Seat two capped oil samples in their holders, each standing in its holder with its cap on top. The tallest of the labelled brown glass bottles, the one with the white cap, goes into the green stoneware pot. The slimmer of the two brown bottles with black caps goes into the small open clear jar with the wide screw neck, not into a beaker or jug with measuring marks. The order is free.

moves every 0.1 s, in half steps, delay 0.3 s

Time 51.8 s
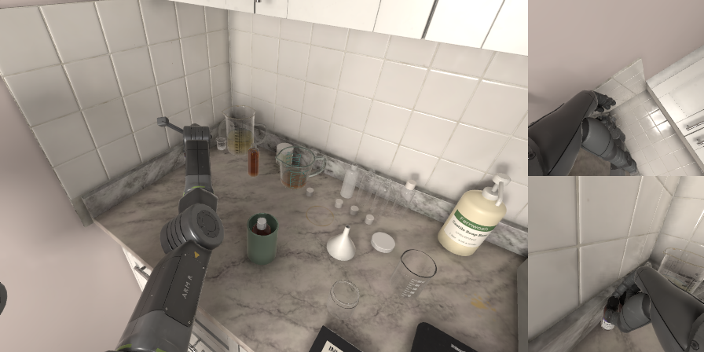C539 R440631455457584533521474594010t515528624i516562625m507544566r490541558l479540553e469609339 L388555345590493544544496410096t515512623i521394624m504394625r487393622l472396602e362635315

R495398463500508500500e530478496
R503392451500510500500m500501499r499502499l500501499e540478494
R514396440500512500500e548480491
R529410432500512500500e556488488
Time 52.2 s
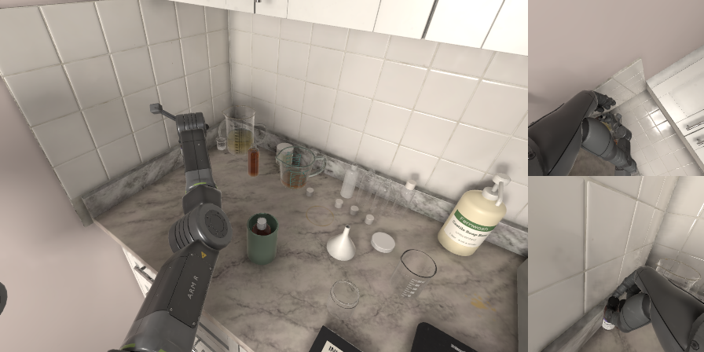C539 R439618451457584534524474594010t515529624i515562625m507544563r490542556l478541551e473608339 L388555345590493544544496410096t515512623i521394624m504394625r487393622l472396602e362634315

R541418424500514500500
R551432417500514500500
R558442414500514500500
R565452411498516499500
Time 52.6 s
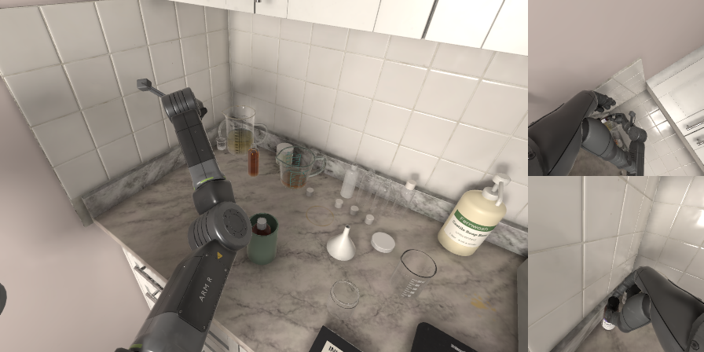C539 R443599440460584538532473591010t515529624i515562625m507545562r490543556l478542551e483605337 L388555345590493544544497410096t515512623i521394624m504394625r487393622l472396602e362635315

R567460410497516501500
R569466411497516501500
R574470410498516499500e568496461
R573474412498518499500e567494458
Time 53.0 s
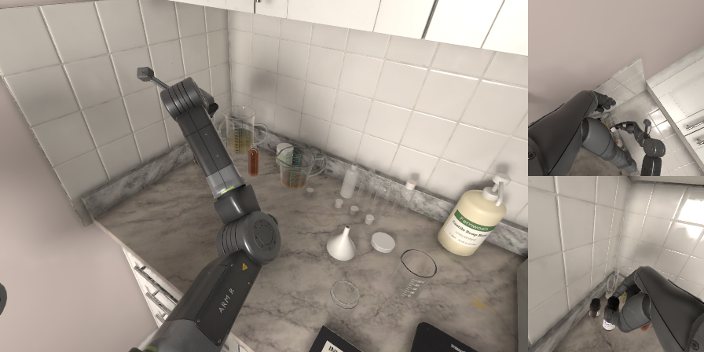C539 R456589423465583543542473587010t515529624i515562625m507545562r490543556l478542551e497606333 L388555345590493544544497410096t515512623i521394624m504394625r487393622l472396602e362635315

R575478411498518499500
R576480409498518499500
R575482411498518499500
R575486411497518501500
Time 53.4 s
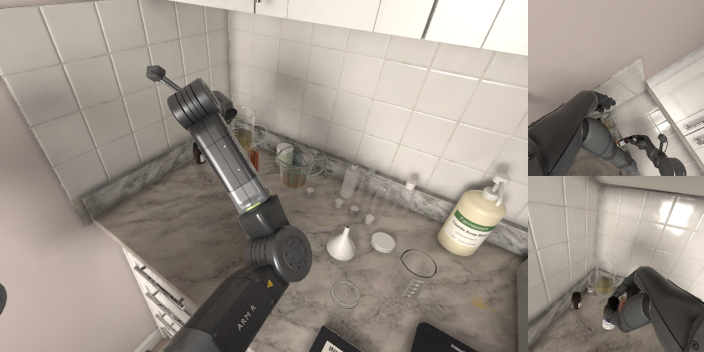C539 R470583406470583547552473581010t515529624i515562625m507545562r490543556l478542551e510606325 L388555345590493544544497410096t515512623i521394624m504394625r487393622l472396602e362635315

R578488410497518501500
R578488410498520499500e561490429
R577492412498520499500e560490422
R578494410498518499500
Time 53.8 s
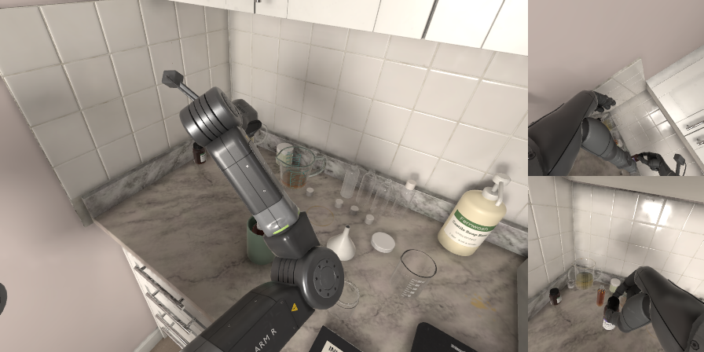C539 R486581389476583550562474574010t515529624i515562625m507545562r490543556l478542551e522605315 L388555345590493544544497410096t515512623i521394624m504394625r487393622l472396602e362635315

R577498412498518499500
R579500413500518500500
R579504413500518500500
R576506414498518499500e543436322
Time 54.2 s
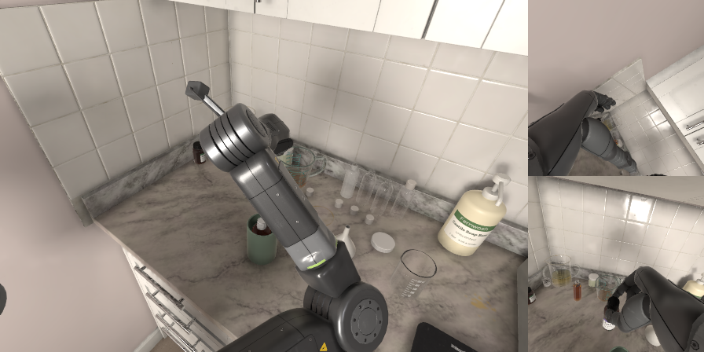C539 R502580372483583552572474565010t515529624i515562625m507545562r490543556l478542551e534604300 L388555345590493544544497410096t515512623i521394624m504394625r487393622l472396602e362635315

R572508414498516499500e520426309
R572514414500516500500e498440315
R574520415500516500500
R574530419499516502500
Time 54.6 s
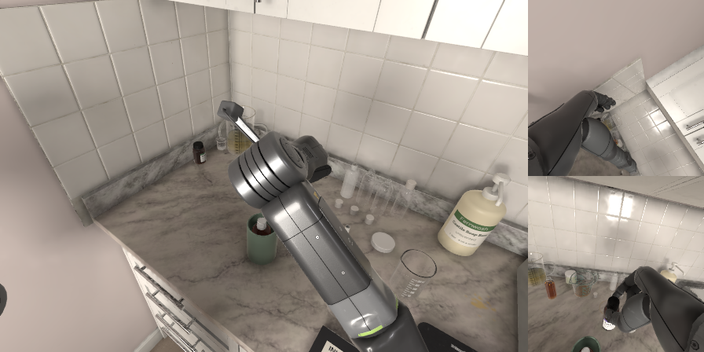C539 R518582355490584554579473555010t515529624i515562625m507545562r490543556l478542551e544596272 L388555345590493544543497410096t515512623i521394624m504394625r487393622l472396602e362635315

R575540422499516502500
R569550426500514500500
R562562431498514499500
R550574443498512499500
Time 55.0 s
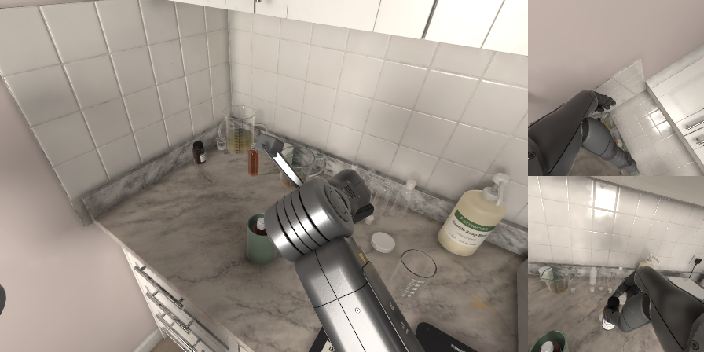C539 R533587338496584555585474546010t515529624i515562625m507545562r490543556l478542551e542588238 L388555345590493544544497410096t515512623i521394624m504394625r487393622l472396602e362635315

R535578461498510499500
R521572477500508500500
R509556491
R502536496
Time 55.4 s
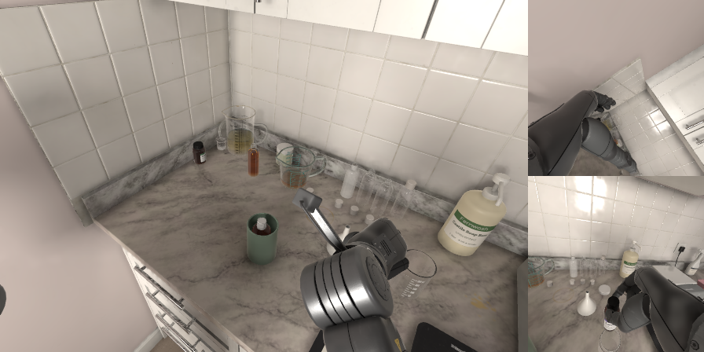C539 R546600326500584555589474539010t515529624i515562625m507545562r490543556l478542551e534592217 L388555344590493544544497410096t515512623i521394624m504394625r487393622l472396602e362635315

R498516499t503513497
hold
hold
hold
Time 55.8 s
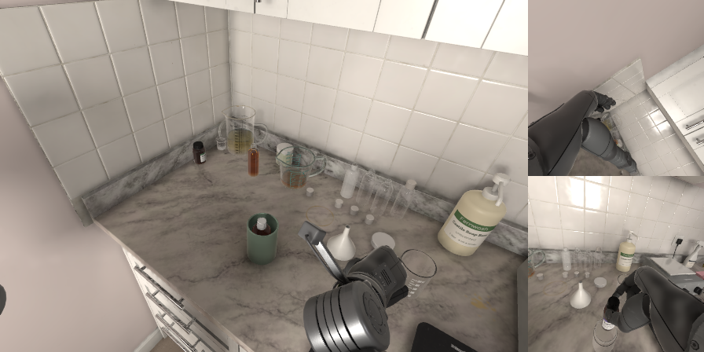C539 R548611323502584555590474536010t515529624i515562625m507545562r490543556l478542551e530596211 L388555345590493544544497410096t515512623i521394624m504394625r487393622l472396602e362635315

hold
R498498504
R499498508
Rt501512497
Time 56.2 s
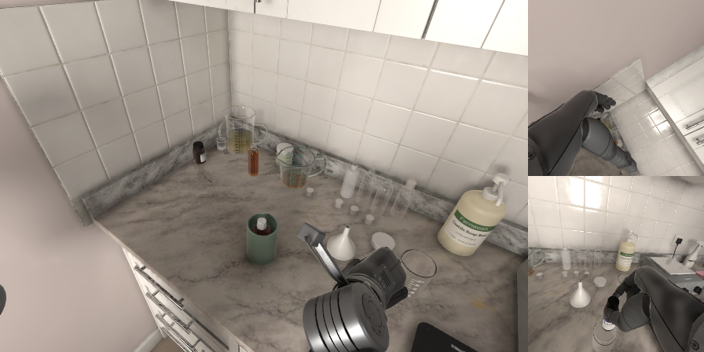C539 R548611323502584555590474536010t516529624i515563625m507545562r490543556l478542551e530596211 L388555345590493544544497410096t515512623i521394624m504394625r487393622l472396602e362635315

hold
hold
hold
hold
